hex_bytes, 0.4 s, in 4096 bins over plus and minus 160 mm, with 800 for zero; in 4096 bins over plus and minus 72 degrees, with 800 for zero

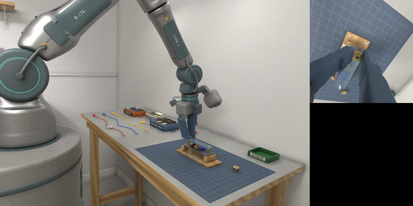R 155 270 823, 11 99 12, 72 -16 68, 17. Base. Camera 344, 1 17 98, 100 -4 0

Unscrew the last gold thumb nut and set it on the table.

8587DA7F98018E42E0FF9800800800
